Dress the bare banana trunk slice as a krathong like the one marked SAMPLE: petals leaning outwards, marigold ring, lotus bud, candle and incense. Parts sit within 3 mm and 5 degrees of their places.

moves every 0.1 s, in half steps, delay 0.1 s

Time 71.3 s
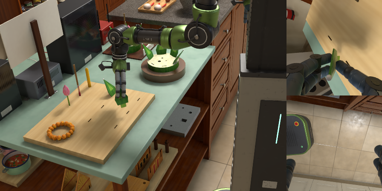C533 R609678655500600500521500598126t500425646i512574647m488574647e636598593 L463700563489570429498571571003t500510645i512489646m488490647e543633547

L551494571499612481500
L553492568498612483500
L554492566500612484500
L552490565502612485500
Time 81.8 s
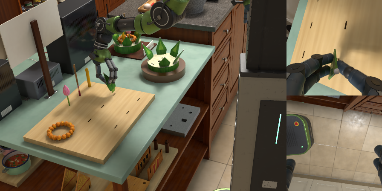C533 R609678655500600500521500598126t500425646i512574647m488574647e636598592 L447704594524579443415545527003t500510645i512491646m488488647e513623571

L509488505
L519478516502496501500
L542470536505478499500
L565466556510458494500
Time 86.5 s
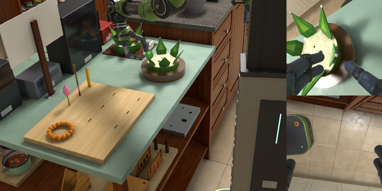C533 R609678655500600500521500598126t500425646i512574647m488574647e636598592 L482691634563578494434549443033t500526645i512475646m488475647e514618584

L407444432499500513500
L407464409498500520500
L411484386497500526500
L412498373497500529500
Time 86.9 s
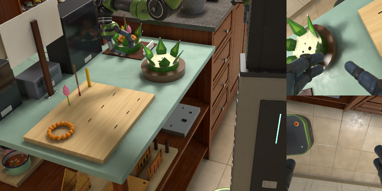C533 R609678656500600500521500598126t500425646i512574647m488574647e636598592 L465683623556582494430543443034t500526645i512475646m488475647e510618580

L414506365498500531500
L414510362498498531500
L415512360498498531500
L414512362495500532500
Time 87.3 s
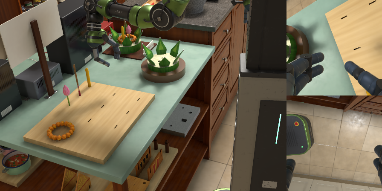C533 R609678655500600500521500598126t500425646i512574647m488574647e636598592 L450684601542591493424530442034t500526645i512475646m488475647e512623569

L412512361495500532500
L412512361497500533500
L412512361497500533500
L414514362497500533500
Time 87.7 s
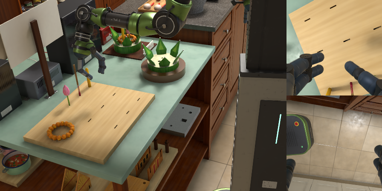C533 R609678655500600500521500598126t500425646i512574647m488574647e636598593 L434686578525596492421516441034t500526645i512475646m488475647e514626560

L414518362497500533500
L414522362498498531500
L415528363498498531500
L414530365497498533500
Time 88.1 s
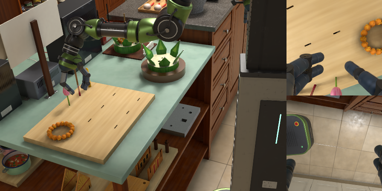C533 R609678655500600500521500598126t500425646i512574647m488574647e636598593 L417690553506599491420499440034t500526645i512475646m488475647e512626552

L416536366498500531500
L418538371499500530500
L427540386499500522500
L440542405500500516500
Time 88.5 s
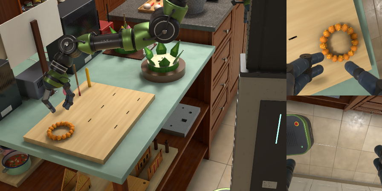C533 R609678655500600500521500598126t500425646i512574647m488574647e636598593 L403697532491599490421486440034t500526645i512475646m488475647e506624546

L459542435498500511500
L476540461
L489528482
L497514494
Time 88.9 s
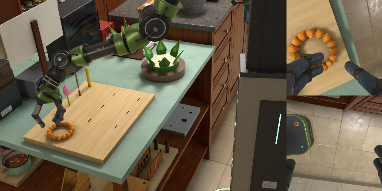C533 R609678655500600500521500598126t500425646i512574647m488574647e636598593 L397703523487599489422483440034t500526645i512475646m488475647e499620543

hold
hold
hold
L498522499500502500500t500497500i500504500m500504500
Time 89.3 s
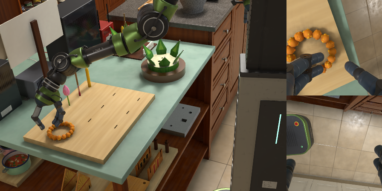C533 R609678655500600500521500598126t500425646i512574647m488574647e636598593 L397704523486598489422482440034t500526645i512475646m488475647e498619543

L496544500t500498500i500502500m500503500
L496560500t500494499i500505499m500506499
L500558500t500499500i500501500m500501500
L503540499502502501500t500495499i500505499m500505499
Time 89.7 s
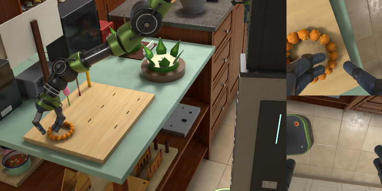C533 R609678655500600500521500598126t500425646i512574647m488574647e636598593 L396711523486598489421482441027t500522645i512478646m488479646e493616542

L504518500t500501500i500499500m500499500
Lt500496499i500503499m500503499
Lt500498501i500502501m500503501
Lt500497501i500503501
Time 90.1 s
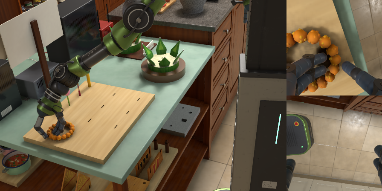C533 R609678655500600500521500598126t500425646i512574647m488574647e636598593 L396715523486598490421482441023t500520644i512480646m488481646e487611542

Lt500498501i500503501m500504501
Lt500501500i500505500m500501500
Li500505500
Lt500496499i500502499m500504499
Lt500490497i500504498m500507497
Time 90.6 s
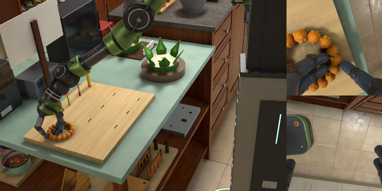C533 R609678655500600500521500598126t500425646i512574647m488574647e636598593 L396715523486598490421482441020t500520645i512484647m488483647e487611542

Li500503498m500507498
Lt500493498m500506498
L504490498t500492497i500505498m500506498
L504482498t500491497i500506498m500508497
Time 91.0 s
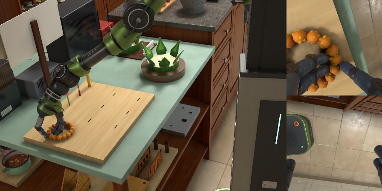C533 R609678655500600500521500598126t500425646i512574647m488574647e636598593 L396715523486598490421482441017t500518645i512483646m488484647e487611542

L502472497
L501464498
L503462499i500507498
L503466499
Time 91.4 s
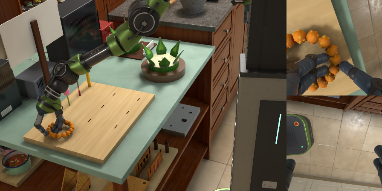C533 R609678655500600500521500598126t500425646i512574647m488574647e636598593 L396711523486598490421482441017t500517645i512483646m488484647e493616542

hold
L502488497
hold
hold
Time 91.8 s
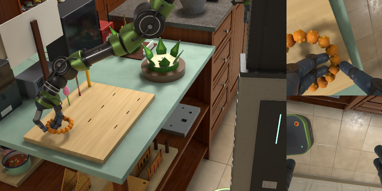C533 R609678655500600500521500598126t500425646i512574647m488574647e636598593 L396708523486598490421482441017t500517645i512483647m488484647e496617543

hold
L509478505
L515452514
L531420534500504500500
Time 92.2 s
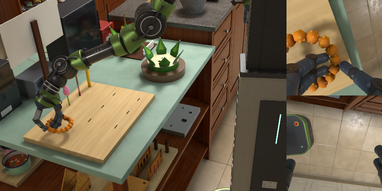C533 R609678655500600500521500598126t500425646i512574647m488574647e636598593 L396706524486598490421482441017t500517645i512483647m488484647e496618543

L546396552501506498500
L563388571501510498500t500491497i500508497m500509497
L575394585501514498500t500490497i500509497m500510497
L588416600501518498500t500489496i500510496m500511496
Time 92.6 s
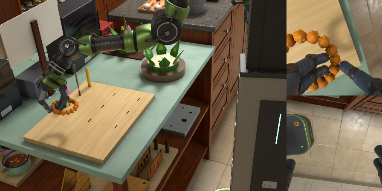C533 R609678655500600500521500598126t500425646i512574647m488574647e636598593 L404690533485598490419482444017t500517645i512483646m488484647e510625545

L599438613501518498500
L607462622501518498500
L611480627499518497500
L612492630499518497500
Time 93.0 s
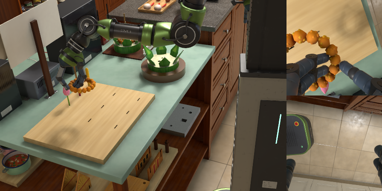C533 R609678655500600500521500598126t500425646i512574647m488574647e636598593 L422680555485598492413483454016t500517645i512483646m488484647e531632549

L612498630502520497500
L612500630502520497500
L612500630502520497500
L612500630501518498500
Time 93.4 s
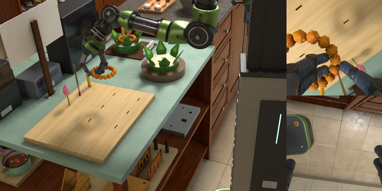C533 R609678655500600500521500598126t500425646i512574647m488574647e636598593 L439679574485599493409484463016t500517645i512483646m488484647e540633548

L612500630501518498500
L613500633501518498500
L613498633502518497500
L613500633502518497500
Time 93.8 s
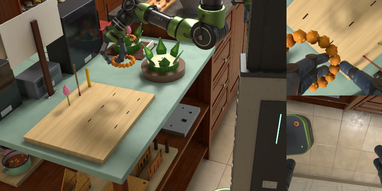C533 R609678655500600500521500598126t500425646i512574647m488574647e636598593 L460679599485599495405484474016t500517645i512483646m488484647e547633546

L612500630502518497500
L611506632501520498500
L611512632501520498500
L610526629504518498500
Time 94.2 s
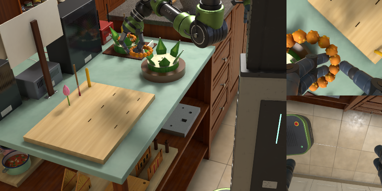C533 R609678655500600500521500598126t500425646i512574647m488574647e635598593 L476680618485599496403485483016t500517645i512483646m488484647e546633548

L604540623502516497500
L593558607502512497500
L575568590501510498500
L553568561
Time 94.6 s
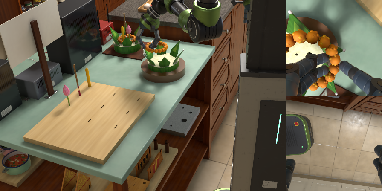C533 R609678655500600500521500598126t500425646i512574647m488574647e636598593 L492687637486599497401486492016t500517645i512483646m488484647e544632556

L533558535
L515538514
L507518504
Lt500494498i500507498m500509497
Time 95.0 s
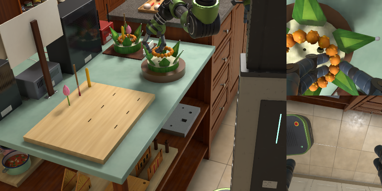C533 R609678656500600500521500598126t500425646i512574647m488574647e636598592 L498696644486599498401486494016t500517645i512483646m488484647e543631562

hold
hold
L501508498t500493498m500508497
L501518498501500498500
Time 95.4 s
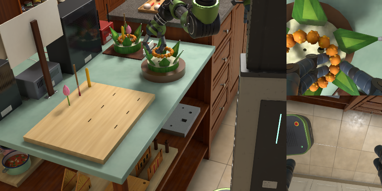C533 R609678655500600500521500598126t500425646i512574647m488574647e636598592 L498697644486599498401486494017t500518645i512483646m488485647e543631562

L501528498
L501532498
L501532498
L501528498
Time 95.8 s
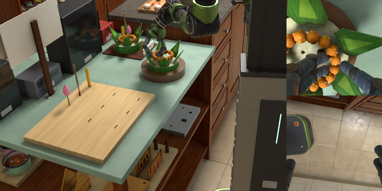C533 R609678655500600500521500598126t500425646i512574647m488574647e636598592 L498702644487599498401487494017t500518645i512483646m488485647e543631563

L502518497
hold
hold
hold
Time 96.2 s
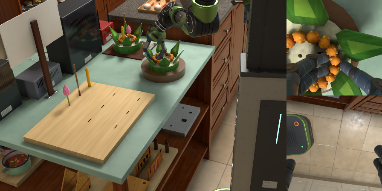C533 R609678655500600500521500598126t500425646i512574647m488574647e636598592 L498705644487599499401487494017t500518645i512484646m488485647e543631564

Lt500494498i500505498m500506498
Lt500498499i500502499m500502499
Lt500501500i500499500m500499500
Lt500502500i500498500m500498500
Lt500503500i500497500m500497500
hold
L501498498
Lt500499500
L501496498t500499500m500498500
L501484498
L501470498i500499500m500498500
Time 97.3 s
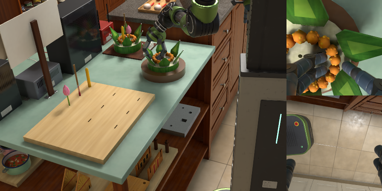C533 R609678655500600500521500598126t500425646i512574647m488574647e636598592 L498705644487599498401487494023t500521645i512480646m488481647e543631564

L501454498t500501500m500498500
L500440496
L497430494
L489424487t500505500i500495500m500496500
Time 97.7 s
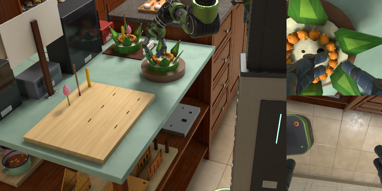C533 R609678655500600500521500598126t500425646i512574647m488574647e636598592 L498699644487599499401487494025t500521645i512479646m488479647e543631563

L469428473t500508500i500493500m500493500
L446438457501498498500i500493500
L416454433501494498500
L391470416502490497500
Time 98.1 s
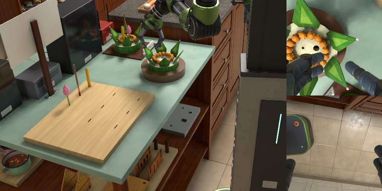C533 R609678655500600500521500598126t500425646i512574647m488574647e636598593 L493687641487599499401487493037t500528645i512474646m488474647e543632559

L376482403500488496500
L369490399500488496500
L367494395500486496500
L366494397502486497500
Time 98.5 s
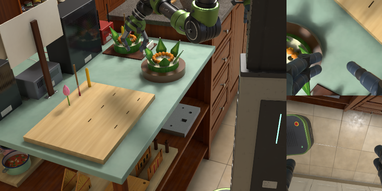C533 R609678655500600500521500598126t500425646i512574647m488574647e636598593 L471683624491600499401491487040t500529645i512472647m488472647e541632555

L366494397502486497500
L367494395502488497500
L365494394500486496500
L365494394500486496500
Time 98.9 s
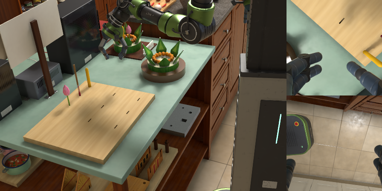C533 R609678655500600500521500598126t500425646i512574647m488574647e636598593 L451683610494600499402494480040t500529645i512472647m488472647e536632555

L364494396500486496500
L366494397502488497500
L368496398502488497500
L373498401502488497500
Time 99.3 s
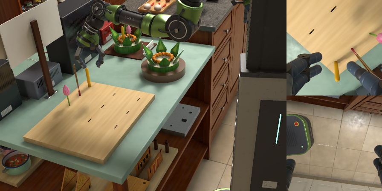C533 R609678655500600500521500598126t500425646i512574647m488574647e636598593 L428682593498600500404498472040t500529645i512472647m488472647e523629558

L391504413
L411512430501494498500
L442522452
L468526472
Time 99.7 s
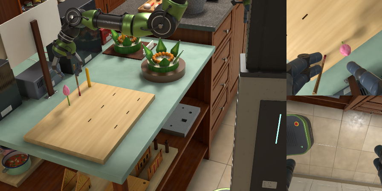C533 R609678655500600500521500598126t500425646i512574647m488574647e636598593 L409683578500600501406501467040t500529645i512472647m488472647e508623557

L489522487
L497510494
hold
hold
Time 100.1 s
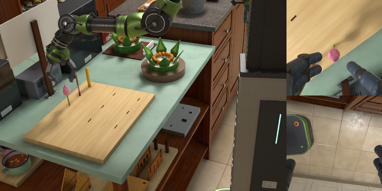C533 R609678655500600500521500598126t500425646i512574647m488574647e636598593 L404687575500600501406501466040t500529645i512472647m488472647e504621557

hold
L502514501t500496500i500504500m500504500
L500530504
L500550504t500499500i500501500m500501500
L500560504t500496499i500504499m500504499
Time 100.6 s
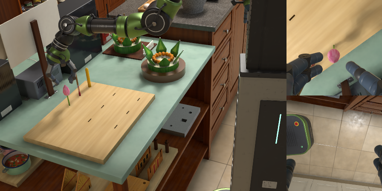C533 R609678655500600500521500598126t500425646i512574647m488574647e636598593 L404690575500600501406500466034t500526645i512475646m488475647e503621558

L502558501t500499500i500501500m500502500
L502548501499500502500t500495499i500505499m500505499
L501530498t500500501i500500501m500500501
hold
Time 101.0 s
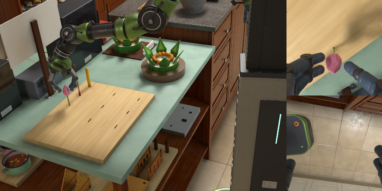C533 R609678655500600500521500598126t500425646i512574647m488574647e636598593 L404700576500600500406500466029t500524645i512477646m488478646e500619559

L502502497
Lt500497500i500504500m500504500
Lt500495500i500506500m500506500
Lt500495500
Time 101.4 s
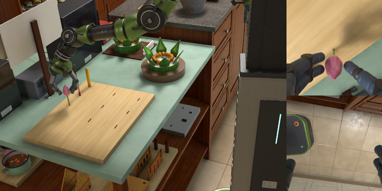C533 R609678655500600500521500598126t500425646i512574647m488574647e636598593 L404701576500600500406500466030t500524645i512477647m488477647e500619559

Lt500495500i500506500m500506500
Lt500501500i500506500m500501500
Lt500497499i500503499m500503499
Lt500492497i500505497m500506497
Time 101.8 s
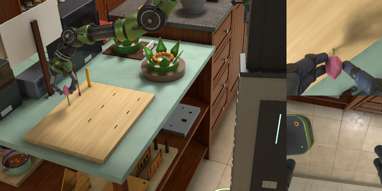C533 R609678655500600500521500598126t500425646i512574647m488574647e636598593 L404701576500600500406500466022t500521646i512482647m488482647e500619559

Lt500487496i500506497m500508497
Lt500488496i500507497m500508497
L501490498
L501482498
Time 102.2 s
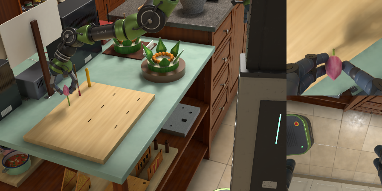C533 R609678655500600500521500598126t500425646i512574647m488574647e636598593 L404701576500600500406500466020t500520645i512483646m488483647e500619559

L501472498
L504464498
L504464498
L504468498
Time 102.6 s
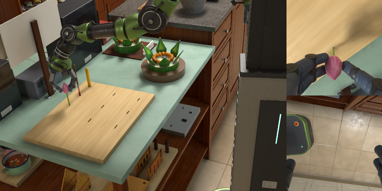C533 R609678655500600500521500598126t500425646i512574647m488574647e636598593 L404698576500600500406500466020t500520645i512483646m488483647e501620558

L501478498
hold
hold
hold
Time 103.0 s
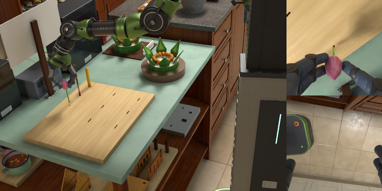C533 R609678655500600500521500598126t500425646i512574647m488574647e636598593 L404694576500600500406500466020t500520645i512483646m488483647e502621558

hold
hold
L511480502
L523460511
L549434526
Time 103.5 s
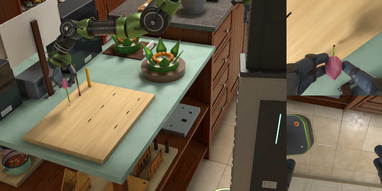C533 R609678655500600500521500598126t500425646i512574647m488574647e636598593 L404692576500600500406500466020t500520645i512483646m488483647e503621558

L574418543
L595404555
L607400562
L615402569503500499500
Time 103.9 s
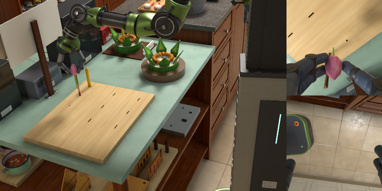C533 R609678655500600500521500598126t500425646i512574647m488574647e636598593 L416679584499600500406499466020t500520645i512483646m488483647e513625558

L622410573
L629424577
L634440580501500498500
L639460583
